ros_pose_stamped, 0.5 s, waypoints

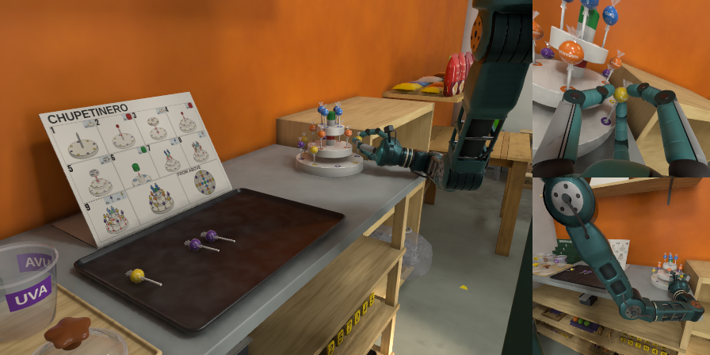R 598 -185 905, 99 9 14, 11 -99 -12, 22, tips 0 -20 153, 16 9 153, -17 10 153. Base. Camera -341 796 1237, 79 -51 -33, -55 -84 -1
pose: {position: {x: 0.5982, y: -0.1848, z: 0.9046}, orientation: {x: -0.656, y: 0.009, z: -0.751, w: 0.079}}
gripper: {position: 0.0222}
thumb: {thumb_x: 0.0000, thumb_y: -0.0201, thumb_z: 0.1527}
index: {index_x: 0.0163, index_y: 0.0094, index_z: 0.1526}
middle: {middle_x: -0.0167, middle_y: 0.0097, middle_z: 0.1530}
base: {forward: 0.0000, left: 0.0000, turn_left: 0.000}

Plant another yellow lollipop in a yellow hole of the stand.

pose: {position: {x: 0.5982, y: -0.1847, z: 0.9045}, orientation: {x: -0.656, y: 0.009, z: -0.751, w: 0.079}}
gripper: {position: 0.0290}
thumb: {thumb_x: 0.0000, thumb_y: -0.0222, thumb_z: 0.1528}
index: {index_x: 0.0189, index_y: 0.0110, index_z: 0.1526}
middle: {middle_x: -0.0192, middle_y: 0.0112, middle_z: 0.1530}
base: {forward: 0.0001, left: 0.0000, turn_left: 0.000}
